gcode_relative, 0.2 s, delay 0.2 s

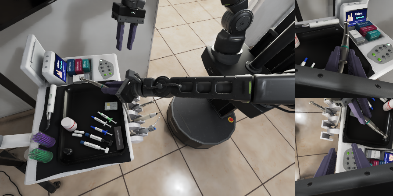R 631 -218 952, 28 26 -92, 93 15 33, 38. L 748 -115 853, 65 -57 -50, -70 -71 -9, 20. Camera 767 231 1364, -27 -41 -87, -91 40 10

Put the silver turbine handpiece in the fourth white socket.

T1 G91 G1 X12.6 Y34.0 Z-1.9
T2 G91 G1 X-12.4 Y10.7 Z3.3 A0.0 B-3.1 C-7.0 S7.0
